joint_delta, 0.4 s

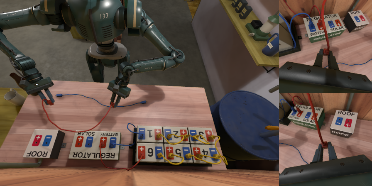R joints 89 71 -102 123 61 -44 34, 478 -224 196, 56 32 -77, 49 -87 -1, 17. L joints 59 50 -68 123 47 -67 41, 480 119 196, 55 -32 -77, -51 -86 0, 17. Torso joints 484. Base. Camera 768 226 836, -49 5 -87, -1 100 6

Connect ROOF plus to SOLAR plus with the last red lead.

R517467522340668518308483 L557354499334516479460484 B500500500
